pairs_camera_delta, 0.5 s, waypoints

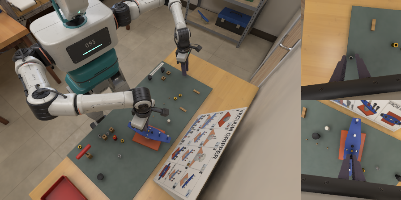R -25 127 792, 1 51 86, -39 79 -47, 9. L 216 -177 1052, 21 57 79, -39 79 -47, 30. Base. Camera 863, -2 -52 -86

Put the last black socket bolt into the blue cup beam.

R: position x=+0 y=+7 z=+10 rotation rx=-0.1 ry=+0.2 rz=+0.0 grip=-9 | L: position x=+0 y=+0 z=+0 | base forward=+0 left=+0 turn_left=+0.0
